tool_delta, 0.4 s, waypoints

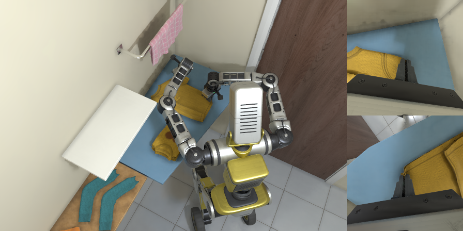R 213 1534 1009, 1 100 3, -73 3 -68, 3. L 27 1512 1184, -20 90 39, 82 -6 56, 3. Base. Camera 1554, 0 86 50, 100 0 0

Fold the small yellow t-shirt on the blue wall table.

R501504496510497492497 L500485480496500491499 B500500500
